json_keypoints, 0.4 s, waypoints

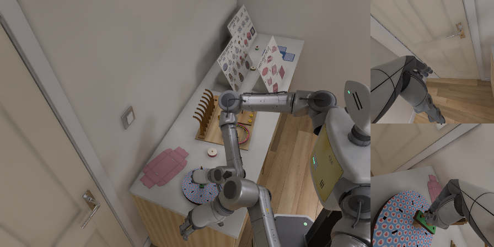R 600 -100 109, 1 -41 -91, 100 -6 4, 0, tips 16 38 135, 18 56 136, 7 48 70, -11 46 62. L 569 250 414, 0 0 -100, -96 -29 0, 104, tips 9 10 133, 25 -112 135, 6 -113 135, -11 -113 131. Base. Camera 531 625 1310, 11 -68 -73, -99 -8 -7
{"right": {"points": [599.0, -50.9, 218.4, 590.4, -99.3, 108.4, 610.3, -100.5, 109.2], "thumb": [16.5, 38.3, 134.6], "index": [17.9, 55.8, 135.6], "middle": [7.1, 48.2, 69.7], "ring": [-10.6, 45.6, 61.5]}, "left": {"points": [569.3, 250.9, 533.9, 510.0, 232.2, 414.1, 628.2, 268.6, 413.8], "thumb": [8.8, 9.9, 133.1], "index": [24.9, -112.4, 134.9], "middle": [6.5, -112.6, 135.3], "ring": [-11.3, -113.2, 131.3]}, "base": [0.0, 0.0, 0.000]}

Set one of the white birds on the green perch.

{"right": {"points": [593.2, -49.6, 218.4, 588.9, -98.9, 108.7, 608.9, -99.5, 110.0], "thumb": [19.4, 48.0, 131.5], "index": [17.9, 53.4, 133.5], "middle": [7.1, 47.9, 69.9], "ring": [-10.6, 45.7, 61.5]}, "left": {"points": [569.3, 250.8, 533.9, 509.9, 232.2, 414.1, 628.2, 268.6, 413.7]}, "base": [-0.1, 0.1, 0.000]}
